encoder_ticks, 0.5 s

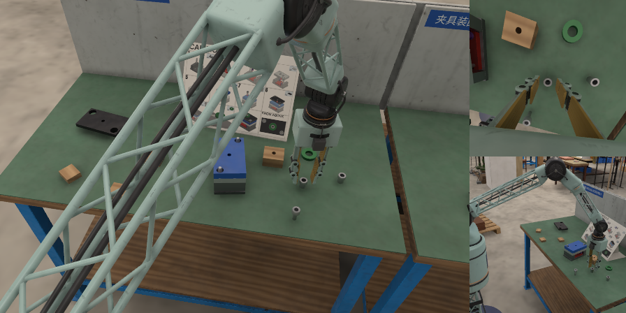R joints 26 57 86 0 37 -37, 830 -384 55, 0 1 -100, 19 -98 -1, 48. Torso joints 253. Base. Camera 11 -265 943, 69 9 -71, 15 -99 2
2340,2702,3023,2051,2472,1630,48,253,0,0,2048

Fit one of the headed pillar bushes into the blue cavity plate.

2341,2704,3029,2053,2457,1628,21,253,0,0,2048
